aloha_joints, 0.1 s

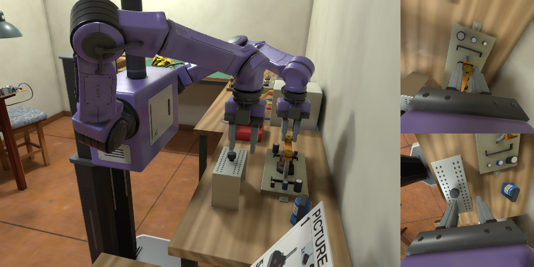R joints 164 26 35 113 -7 -85 159, 414 -150 982, 0 0 -100, 100 -3 0, 43. L joints 120 22 68 83 86 103 119, 536 73 927, 0 0 -100, 99 12 0, 24. Torso joints 608. Base. Camera 492 -858 1329, -24 88 -41, 96 27 1
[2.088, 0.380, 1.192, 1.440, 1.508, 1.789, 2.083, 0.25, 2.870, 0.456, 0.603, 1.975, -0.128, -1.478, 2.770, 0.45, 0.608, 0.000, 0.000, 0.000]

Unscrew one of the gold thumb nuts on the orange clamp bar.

[2.090, 0.380, 1.203, 1.434, 1.499, 1.809, 2.684, 0.00, 2.873, 0.458, 0.603, 1.978, -0.129, -1.478, 2.771, 0.45, 0.608, 0.000, 0.000, 0.000]
